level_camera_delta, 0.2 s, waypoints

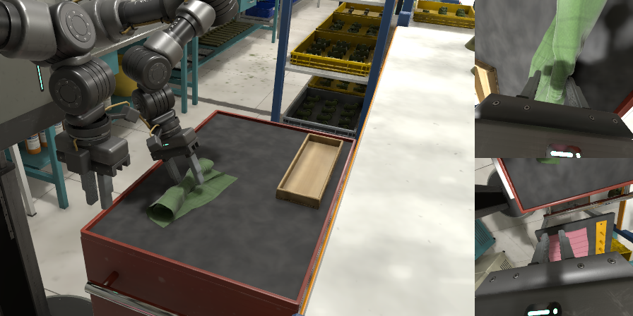R -216 452 610, 1 100 0, 92 -1 -39, 20. L -85 570 857, 39 90 -17, -84 43 34, 50. Base. Camera 596, 3 51 86, 100 -5 0

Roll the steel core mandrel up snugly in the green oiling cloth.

R501500500 L495504504501500500460 B500500500
